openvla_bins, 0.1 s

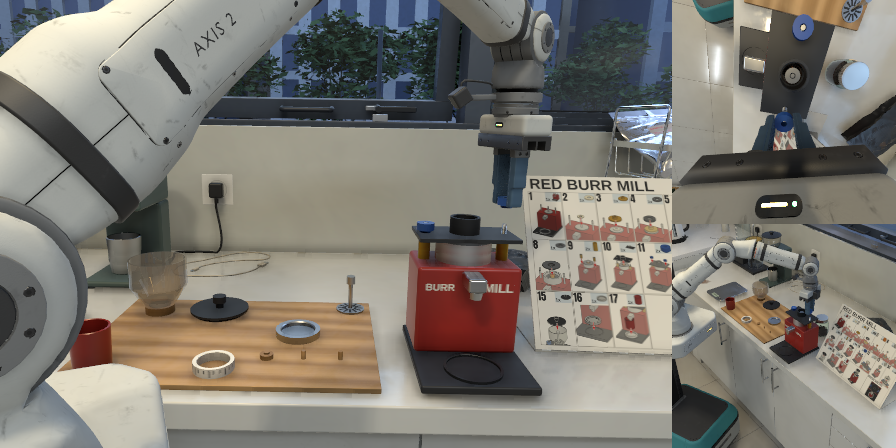R 256 -40 733, -1 98 22, -27 -22 94, 25. Base. Camera 1158, 2 -98 -21

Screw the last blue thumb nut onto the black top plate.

128 132 129 128 128 128 37 128 128 128
